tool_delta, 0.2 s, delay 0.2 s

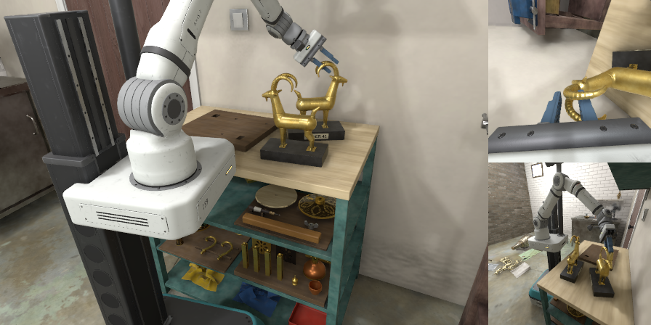R 284 240 1160, 78 62 -4, -62 78 4, 27. Base. Camera 497, -3 46 89, 100 6 0

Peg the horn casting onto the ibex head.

R500499465499500499540 B500500500
